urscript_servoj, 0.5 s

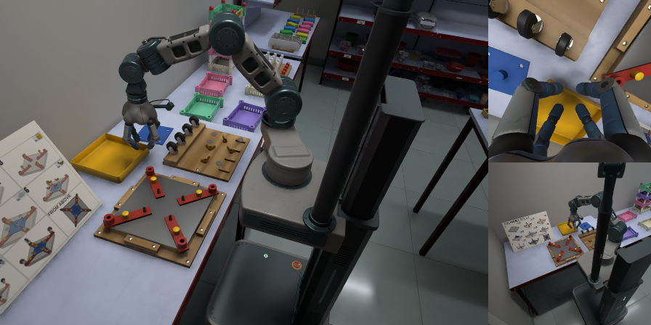R joints 64 -84 37 84 0 59 -52, 554 7 85, 0 0 -100, 30 95 0, 40, tips 0 -30 157, 29 0 157, 0 29 157, -30 0 157. Torso joints 593. Base. Camera 24 777 754, 17 -75 -63, -95 -29 9
servoj([1.1122, -1.4645, 0.6378, 1.4720, -0.0058, 1.0323, -0.9089])
rq_move(192)
set_thumb([0.000, -0.030, 0.157])
set_index([0.029, 0.000, 0.157])
set_middle([0.000, 0.029, 0.157])
set_ring([-0.030, 0.000, 0.157])
set_torso([0.593])
set_base([0.000, 0.000, 0.0000])

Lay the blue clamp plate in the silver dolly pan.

servoj([1.1450, -1.1914, 0.7413, 1.3036, 0.0048, 1.0958, -1.2020])
rq_move(191)
set_index([0.030, 0.000, 0.157])
set_middle([0.000, 0.030, 0.157])
set_base([0.000, 0.000, -0.0002])
